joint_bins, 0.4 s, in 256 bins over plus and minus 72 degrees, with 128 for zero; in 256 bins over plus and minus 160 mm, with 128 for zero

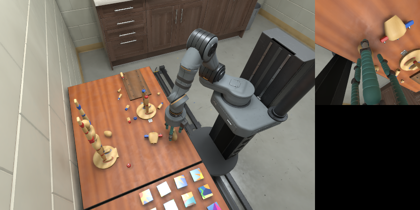R joints 51 -76 29 133 -5 20 -61, 408 -7 37, 1 0 -100, 99 -16 1, 71. Torso joints 691. Base. Camera 668 411 920, -23 -56 -79, -93 37 0

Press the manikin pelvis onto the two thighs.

128 127 134 128 130 121 130 142 128 128 128 128
